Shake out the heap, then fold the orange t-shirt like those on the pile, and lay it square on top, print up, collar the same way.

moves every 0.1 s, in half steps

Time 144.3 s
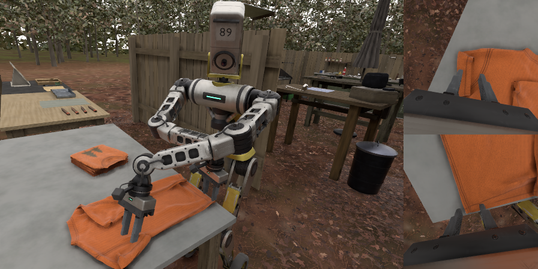C521 R519635431495600506437492577040e464579471 L457632373483592465422509562037e535564408

R507514490498500498500 L501514490498478502500
R509522491 L499520488498476502500
R504524494 L501524488498484500500
R504522496 L499524490e481506515
R502524496 L497524490e481506515
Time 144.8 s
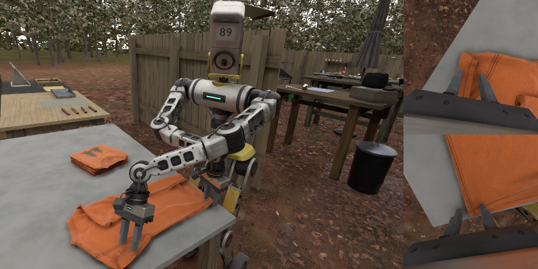C521 R520640429495600506437493577040e467581471 L457638370488592462414510551037e530565412

R502522498 L497520490e485508515
R500516500 L498518494
R500508500 L498510496
hold
L500502500500500500497
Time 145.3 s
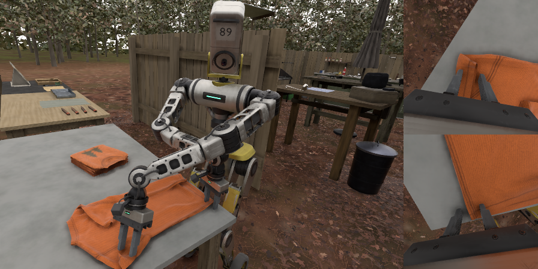C521 R521643429496600505437493577040e468582472 L457641369488592462414510551035e527567415

hold
hold
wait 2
R496504504500500500492 L500500500500500500492
R494504506500500500484 L498500500500500500490
R493502508 L498500500500500500494
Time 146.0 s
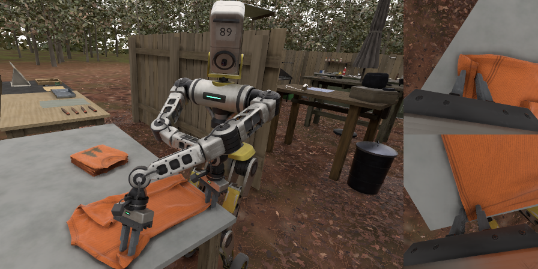C521 R520643429496600505437493577023e467582472 L457641369488592462414510551024e527567415

R493502508500500500490 L498502502500500500490
R493502508500500500490
R494504506500500500495 L500502500500500500494
R493504508
R495502508502502500495 L500502500500500500495
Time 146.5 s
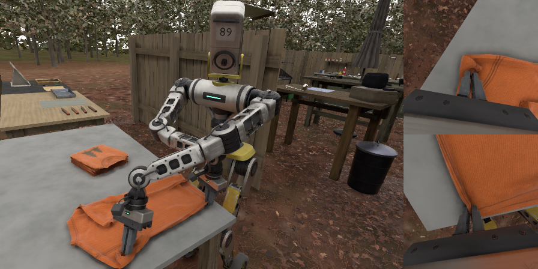C521 R519643431496600505437494577008e464583473 L456641369488592462414510551006e527568415

R496504506
hold
R498504504
hold
R498504502
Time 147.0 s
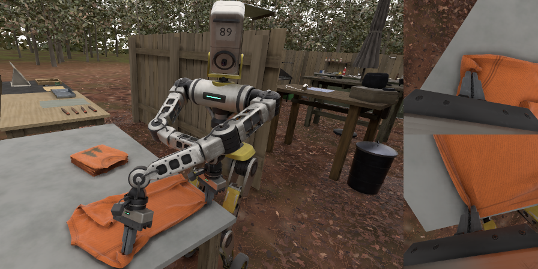C521 R518643432496600505437493578003e464583473 L456641369488592462414510551003e527568415

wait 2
R498500502500500500500 L498494502
R498496502498500500500 L496484506498502500500
R496490504 L491472509496504500500
R498484504498500498500 L489466513496506500500
R498482504496500498500 L487466517496506500500
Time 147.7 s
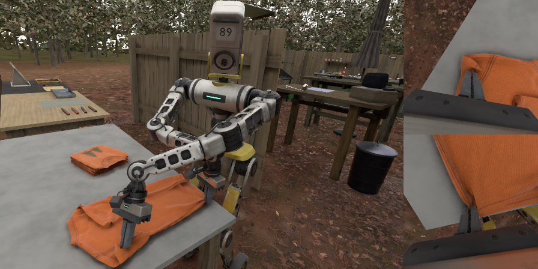C521 R518641432497600504437495578003e462583474 L455636371487591460416511553003e528564413

R496484504496500498500 L487470517494506500500
R496486506496500496500 L485474519494506500500
R496488506496500496500 L483478521496506500500
R496488506496500496500 L480478525496508502500
R494488506496500496500e480492505 L480480525496508502500
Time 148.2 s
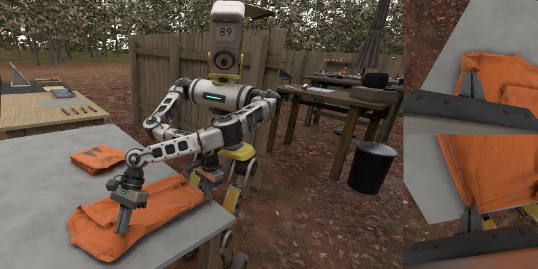C521 R516637434500600500437500578003e458582475 L450629377484589457419513557003e527560413

R493490508496500496500 L480482527496508502500
R493492510496500498500 L478482529496508502500
R493490512494500496500 L478486531496508502500
R491492511494500496500 L476488532496506500500e481488515
R491494509 L478492527496506500500
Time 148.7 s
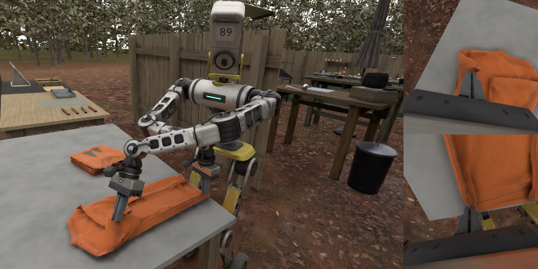C521 R514635436504600496437506578003e452581478 L445625385480587454423515562003e525558415

R496496506498500498500 L485494519
L493498510500502502500
hold
hold
hold
hold
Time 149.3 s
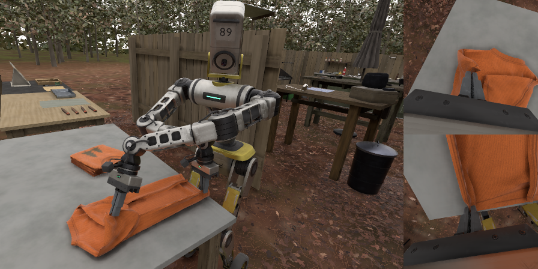C521 R514634437505600495437507577003e450582479 L442624387478586454424515563003e524557416

R498500504498500500500 L495502508500502500500
R493500508496500498500 L489502515498504500500
R491500509494500496500 L480500525498504502500
R489498511494500494500 L476500530498506504500
R489498513492500493500 L474502532496508504500
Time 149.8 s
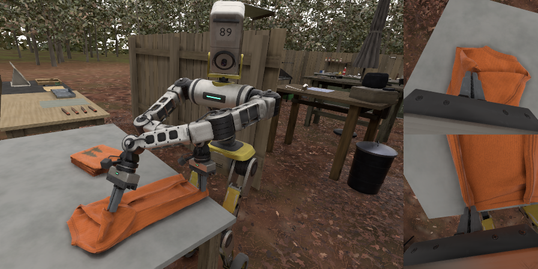C521 R512634439508599490437513577003e447582482 L438624393475585454426515566003e521558418

R489500513492500493500 L474502532496508502500
R489500513492500493500 L476502530498506502500
R489500513492500493500 L478504531498506504500
R489500513492500495500 L478506531498506504500
R489500515492500493500 L478506531498508504500
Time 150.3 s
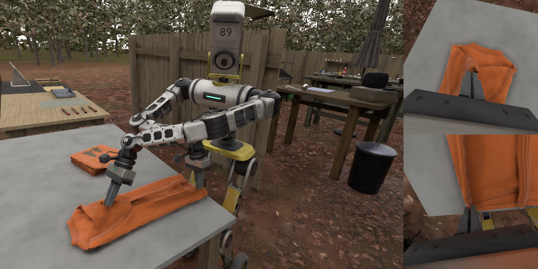C521 R509634443514598483438522576003e440584488 L432625401470583453430515570003e517559422

R489502515492500493500 L478508529498508506500
R489504513492500493500 L478512527498508506500e487506515
R489510513492500493500 L478518527498510506500e489506515
R489512515490500493500 L480522527500510506500
R489514515490500493500 L482526527500510504500
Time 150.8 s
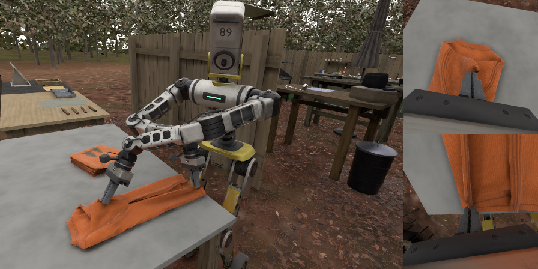C521 R506636447520595475440532574003e434587497 L426630409462581455435512575003e515562426

R489516515492500493500 L482528525500510504500
R489516513494500494500 L485524519498508504500
R493510510494500496500 L491518513500504504500
R498504504 L496508506
hold
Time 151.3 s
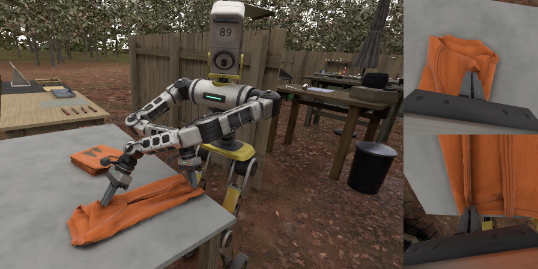C521 R504639449523593471441537572003e430588504 L423635412458579456439511578003e513566430

L500500502500502500500
hold
R500500500
L500500498
L500502498
R500504500 L500506498
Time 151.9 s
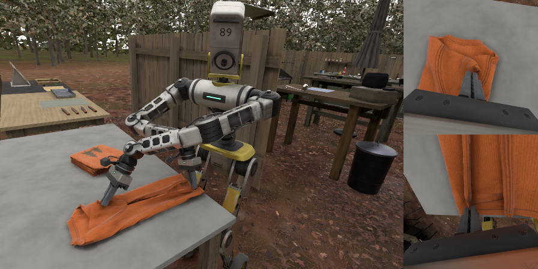C521 R504639449523593471441537572003e430588504 L423635412458579456439511579003e514566430

R500506498 L500510498
R500506498 L500510498
R500504498500500498517 L500510498500500500517
hold
R498502500500500500500
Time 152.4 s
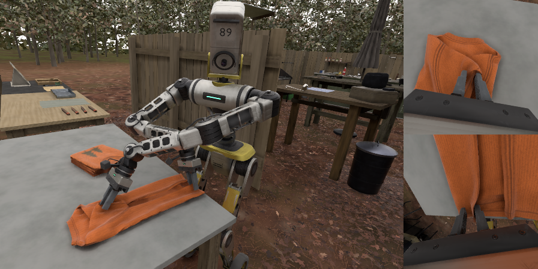C521 R504640449524593471442537572020e430589505 L423637412458579456439511579020e513567431

hold
hold
R500500500
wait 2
R496500504 L493500508
R491498509 L487500515498500502500
R487496517e485490515 L482496523
R482494523e481486519 L485492521
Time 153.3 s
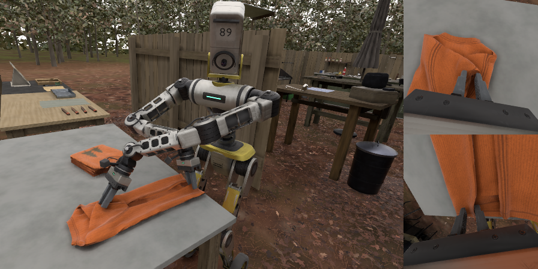C521 R502640451524593471442537572020e429588507 L421637415457579455439511578020e512568434

R480490525502494502500 L491486517502504500500
R480482527504488504500 L499478512504508498500
R476468526506480506500 L513464511506514496500
R474454526508474507500 L525450518508520495500e530452440
R474450526508474507500 L533442518511520493500
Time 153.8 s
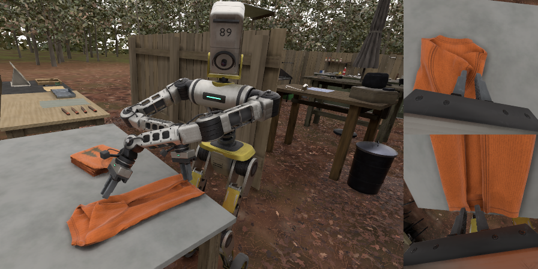C521 R496632458524595478431532564020e423580510 L422629419455581463447509585020e515561427

R474454526507474509503 L539444519511520491503
R476462524505472508500 L541454517509522489500
R477470520503470508505 L543462513507526488500
R477476520502470506500 L547468509507528486500
R477478520502472506508 L552470505507526484505
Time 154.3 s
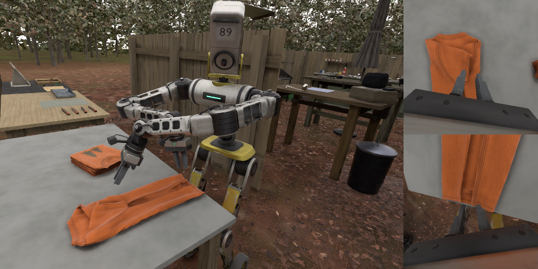C521 R489623465521597487414525545025e418571512 L434617423457588480468506595023e525552414

R477478518501472508500 L558470500507526484500e540472465
R477480517499470508500e498484504 L562472496507526484500e546472465
R477482517500470506500e491476511 L569474493505526486500e549476463
R477486517502472506505 L573478491505528486505
R477488515501472508500 L577478487505528484500
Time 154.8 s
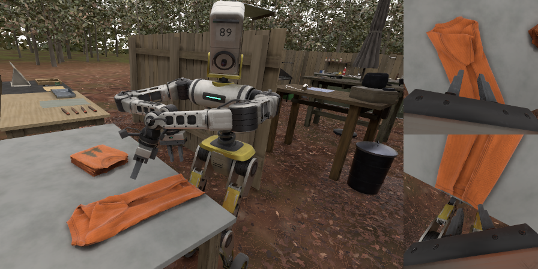C521 R483617469518598493404519519033e415564516 L451609422465594494493504600033e538546405

R479492513501472508500 L579484485505526484500
R481494509502476506500 L567488486505520488500
R487498507502482504500 L549494489505514490500
L526498496502508494500
hold
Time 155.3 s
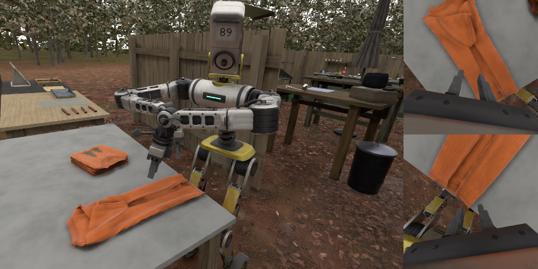C521 R479616472514599497401514501033e414562517 L466606420474596502510500600033e549544399

hold
hold
R502504500498494502500 L518504507498506500500
R504506502494488506500 L537510518496514498500
R508510507491482507500 L556516530496520498500e533496490
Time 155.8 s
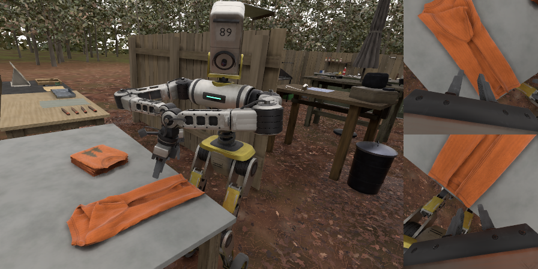C521 R479617472511599494401511495033e414562517 L471607422475597502517502599033e552544399

R509514509491478509500 L570520537494526498500e541496489
R512516507491476511500 L574522539492528499500e545502489
R512516507489476511500 L570526539492530497500e539502491
R510516505489476511500 L564526538494530498500e530502494
R510518505491476511500 L558528536494528498500
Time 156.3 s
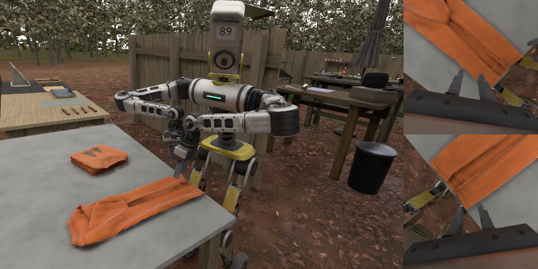C521 R482622474503599487404500472033e416564513 L490614433477597502543508590033e562544396

R510520505491476511500 L554530534492528497500
R510520503489476511500 L550530531492528497500
R508520503491478511500 L544532531494528498500
R510520503493478510500 L538532529496526498500
R512522503496480504500 L536536528498522498500
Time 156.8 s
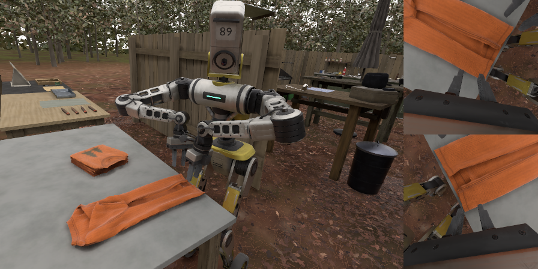C521 R485627475498598479413488453033e418567509 L502623441479598502564512576033e566548396

R512524505498482500503 L534540530498518500500
R512526503500484500500 L528542530500516500500
R512528501500484500500 L524542528500516500500
R510528501500484500500 L519542521500516500500
R506526502500484500500 L513538515500516500500
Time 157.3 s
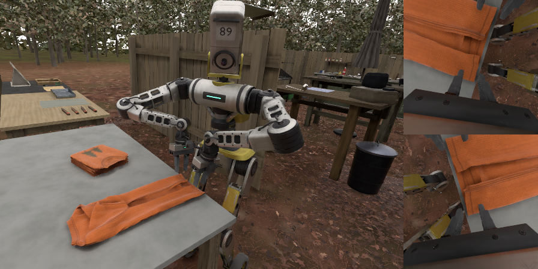C521 R488634475501598479421488440036e419571509 L509634448480598505575512565033e566555396

R502526500500490500500 L506534506500510500500e494514502
R500526500e502508500 L502530502
R500526500e502508500 L500526500
R500524500 L502524500
R500520500 L500520500
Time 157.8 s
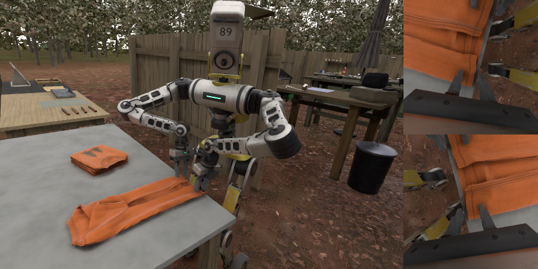C521 R488641475501598479423488438036e420573509 L509642449480598506577512563033e565560396

R500514500 L498512500
R500508500 L500506500
hold
hold
hold
R498502500500500500497 L498502500
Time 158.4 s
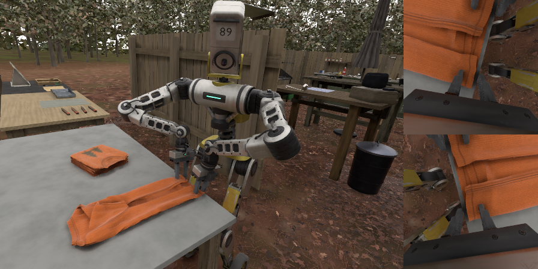C521 R488643475501598479423488438036e420574509 L509643449480598506577512563033e565561397

R498502498500500500491 L496502498500500500493
R496504496 L494502496
R494504496500500500491 L492504493500500500493
R492504493 L492504493
R492504495500500500494 L494504496500500500492
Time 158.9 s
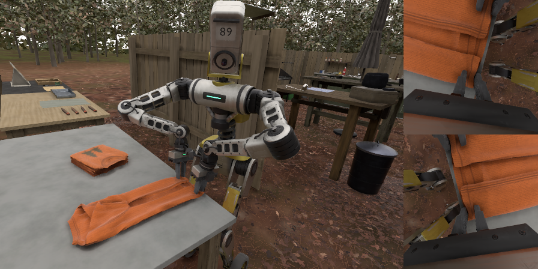C521 R487643474501598478423487437018e420574510 L508643448480598506577512563020e565560397

R492504495 L494504496
R494506498502500498495 L496504496500500500496
R494506496 L494506494
R494506496 L496506496500500498495
R492508495 L496506494
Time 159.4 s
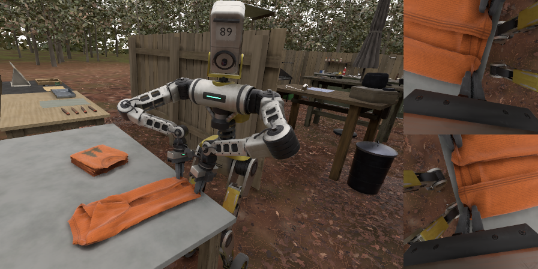C521 R486642473502598479423488437007e419573510 L507643447480598506577512562004e564560397

L496506494
hold
hold
hold
R496502498 L498502496
R494496498 L496496496
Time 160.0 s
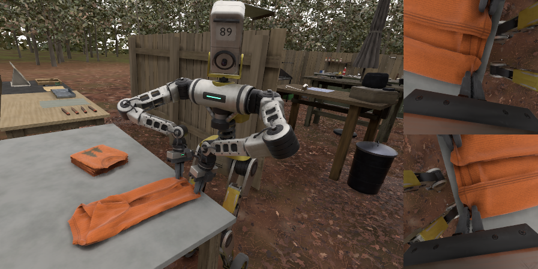C521 R486642473502598479423488437007e419573511 L507642447480598506577512563004e564560397

R494486498 L496486496
R494476496 L496474496502500498500
R494470496502500498495 L494470494
R492468493 L492468493502500498500
R491464491502500496500 L488464493502500498500
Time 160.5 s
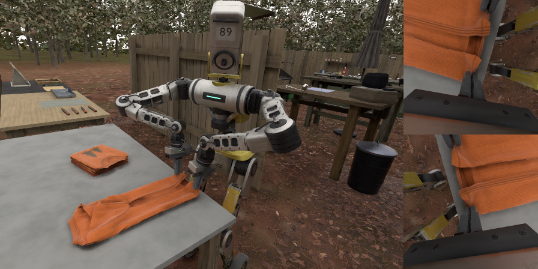C521 R484635472503598480423490437003e417568511 L505635445481598507577510563003e565555396

R487460489 L487460489502500496500
R483458485502500496500 L481458487502500496500
R479458481502500496500 L477456482502500496500
R475458480502500496500e489458511 L475458480502500496500e492466499
R473458480502500498500 L475460478504500496500
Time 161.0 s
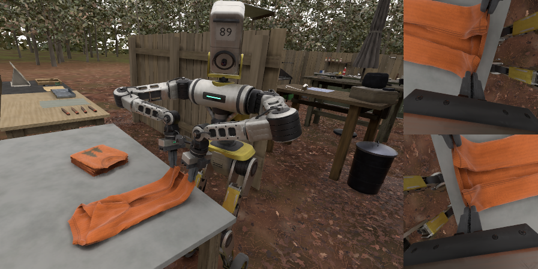C521 R478623467506598482422494437003e414559514 L500624441485598509577506563003e563547396

R471460478502500498500 L471460478504500496500
R470464476504500496500 L472462476
R468464474 L468464474502500498500
R466466472502500498500 L466466474502500496500
R462468469502500498500 L462468469502500496500
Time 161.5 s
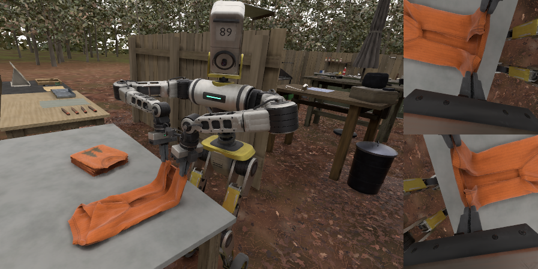C521 R470614460509598485422497437003e413552518 L491613434488598512578502563003e561542397

R462470469502500496500 L460470469502500498500
R468476474 L468476474502500498500
R475482480502500498500 L477484480
R487492489 L487492489
R496498496
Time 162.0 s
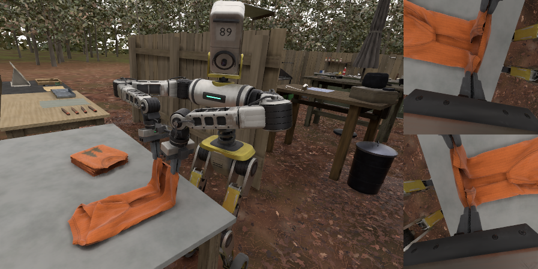C521 R463609455511598487422500437003e412549519 L484609429489598513578500563003e557541397

R500500500
hold
L500500500500500498500
hold
R492500493 L492500493
R479500485 L481500485e490494503
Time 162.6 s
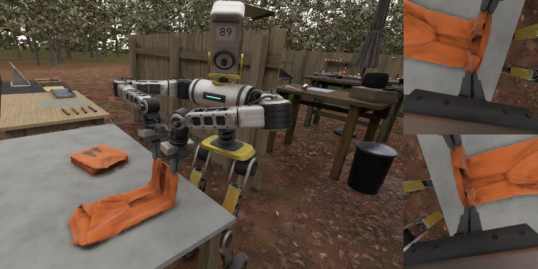C521 R463609454511598486422500437003e412549519 L484609428489599513578500563003e556541398

R464500472 L464500472
R451498461 L451498461
R447496456 L445496456
R445496456e503494486 L445496456
R443498456e503494486 L445498456
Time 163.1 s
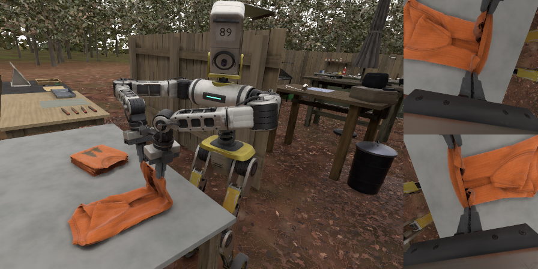C521 R450608444511598487422501437003e413549517 L471608418490599514578499563003e547542400

R443498454e505498480 L445498456
R452498461e505500480 L452498463
R466498472 L464498472
R481498485 L479498483
R492500495
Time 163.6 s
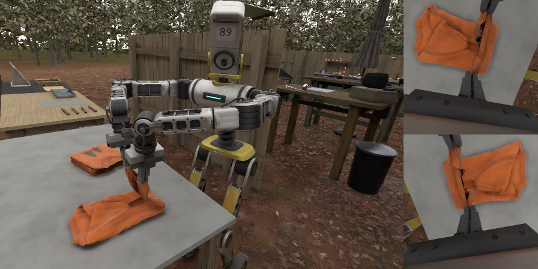C521 R439607435511598487423500437003e414549512 L460607409490599514578500563003e538545405

hold
R500500500
hold
hold
L502500500
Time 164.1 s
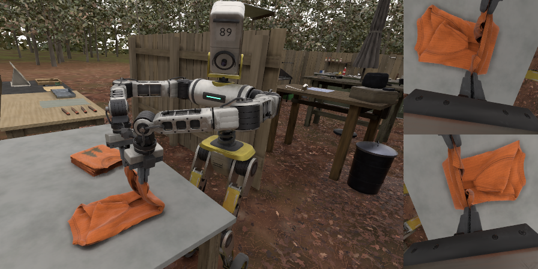C521 R439607435511598487422500437003e414549512 L460607409489599513578500563003e538545405

R502500500 B501500499
R506500502 L504500502 B503500497
R508500505 L508500505 B504500495
R508500505500498500500 L510500505500498500500 B505500494
R512500505 L514500505 B506500494
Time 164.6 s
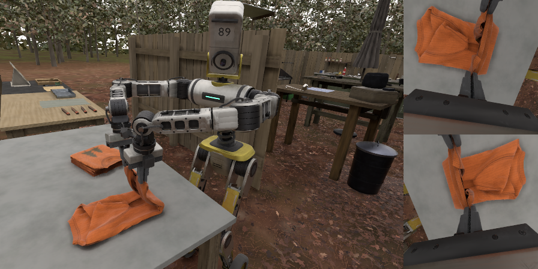C521 R438607436511598486422500438003e413549513 L459607410489599513578500562003e537544403

R514500503500498500500 L516500505502498500500 B507500493
R516500503500498500500 L520502505502498500500 B508500492
R518500505500496500500 L522500507500496500500 B509500490
R520500505 L522500507 B509500489
R522500503500496500500 L524500506500498498500 B510500489
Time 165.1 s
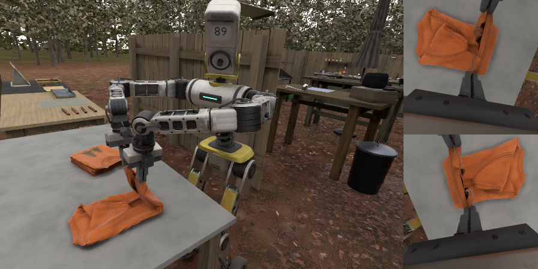C521 R438607437510598486421500438003e411549513 L459607410489598513579500562003e536544396

R524500502 L526500504500496498500e521488491 B510500489
R524500502500496498500 L528500504500496500500 B511500489
R524500502500494498500 L528500506500496500500 B511500489
R524500502 L528500504500496500500 B510500489
R524500502502496500500 L528500504502496500500 B510500489
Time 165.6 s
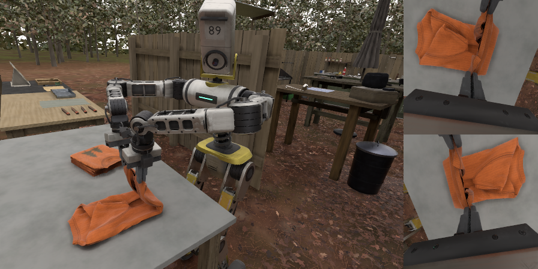C521 R438607437511598486421500438003e408549513 L458608410489599513579500561003e534541389

R524500502500496500500 L528500506502496500500 B510500489
R522500499500496500500 L526500504500496498500 B509499490
R518500499500496500500 L524500502500496498500 B508499491
R518500499500496500500 L524498502500496500500 B508500492
R518500497500496500500 L522500499500496500500 B507500493
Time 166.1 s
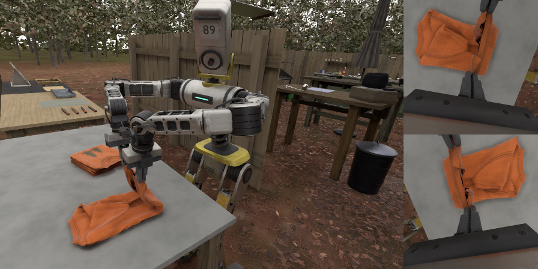C521 R438607437511598486421500438003e405549511 L458607410489598514579500562003e533541383

R516500497500496500500 L518502499 B506500494
R512500499 L516500501500498500500 B504500495
R510500497500498500500 L512498499500496500500 B503500496
R508500497 L510500497 B502500497
R504500496500498500500
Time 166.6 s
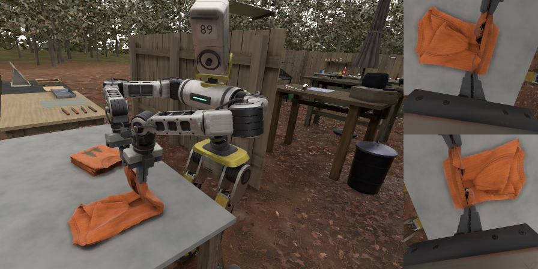C521 R438608436511598486422500438003e404549510 L459607409489598514578500562003e533541380

R502500496 L504500498
R502498496500498500500 L504500498500498500500
hold
R500500500
hold
hold
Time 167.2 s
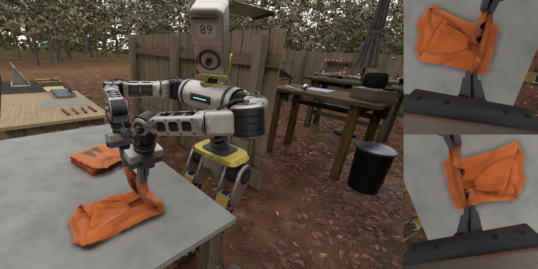C521 R439607435511598486422500437003e405549509 L460608409489598513578500563003e533541380

R500500500
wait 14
R502500498 L502500498 B500500499
R502500496500498500500 L504500496500498500500 B500500496
R504500494 L506500496 B500500491
R505500492500498500500 L506500494500498500500 B500500487
R507500490500496500500 L509500493500496500500 B500500484
R509500489500496500500 L513500491500496500500 B500500481
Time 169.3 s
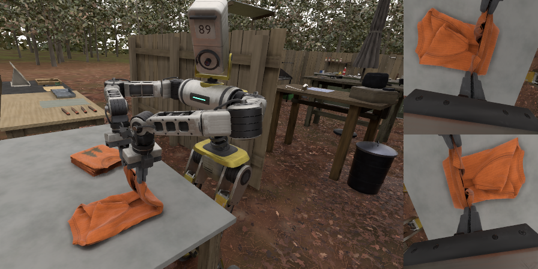C521 R438607437511598486422500438003e406550511 L458608410489598514578500562003e531541379

R511500485500496500500 L517500489500496500500 B500500480
R513500483500494500500 L519500485500494498500 B500500481
R515500481500492500500 L521500483500492498500 B500500483
R513500479500494500500 L521500485500494500500 B500500486
R511500481500494500500 L517500487500496500500 B500500490
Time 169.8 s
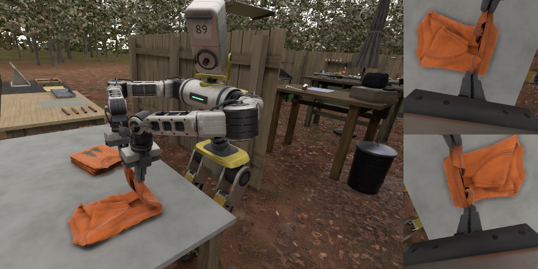C521 R437607438511598486421500439003e408550514 L457608411489599514579500561003e529541377

R511500485 L515500489500494500500 B500500494
R511500489500496500500 L513500491
R509500493 L511500493500498500500
R506500494500498500500 L508500495500498500500
R502500496500498500500 L506500496
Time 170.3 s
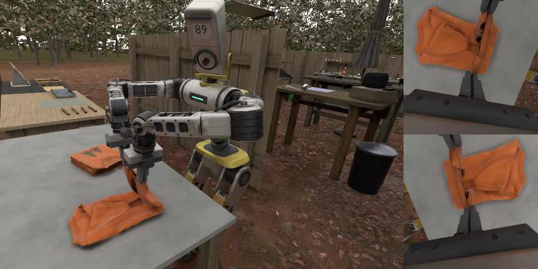C521 R439607436511598487422500437003e409550511 L460608409489598513578500563003e532541375

hold
R500500500
hold
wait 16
R491504491 L491504491
R477510482500500502500 L477508482
